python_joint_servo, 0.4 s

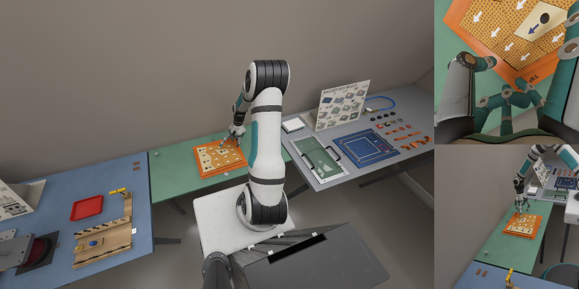R joints 16 42 106 1 42 -9, 513 -126 64, -17 5 -98, 98 -12 -17, 44, tips 0 -41 147, 112 -37 129, 15 20 147, -14 19 147, 20 7 93. Torso joints 753. Base. Camera 11 166 867, 53 -17 -83, -30 -95 0
arm.servo_j([0.278, 0.737, 1.848, 0.011, 0.732, -0.158])
arm.gripper.move(0.044)
arm.move_thumb(0.000, -0.041, 0.147)
arm.move_index(0.112, -0.037, 0.129)
arm.move_middle(0.015, 0.020, 0.147)
arm.move_ring(-0.014, 0.019, 0.147)
arm.move_little(0.020, 0.007, 0.093)
torso.move(0.753)
base.move(0.000, 0.000, 0.000)

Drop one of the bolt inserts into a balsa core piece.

arm.servo_j([0.504, 0.746, 1.815, -0.035, 0.680, -0.395])
arm.move_thumb(0.000, -0.042, 0.147)
arm.move_index(0.111, -0.036, 0.129)
arm.move_middle(0.014, 0.020, 0.146)
arm.move_ring(-0.015, 0.019, 0.147)
